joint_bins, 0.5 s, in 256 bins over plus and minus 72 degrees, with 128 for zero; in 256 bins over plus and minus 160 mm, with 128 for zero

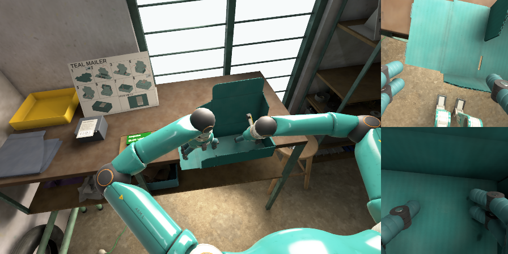R joints 123 52 -79 105 -114 81 -17, 603 -45 842, 52 2 -85, 17 -98 7, 59, tips 0 -38 145, 12 38 146, -12 38 146. L joints 119 74 -57 117 -87 101 -9, 500 184 931, 26 4 -96, 16 -99 1, 100, tips 0 60 145, 12 -57 146, -12 -57 147. Torso joints 309. Base. Camera 31 228 1562, 69 -3 -72, -11 -99 -7

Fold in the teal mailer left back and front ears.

128 128 128 128 128 128 128 136 128 128 128 128 128 128 128 128 128 110 140 127 136 134 118 124 202 128 127 128 128 128 128 128 128 128 128 128 128 128
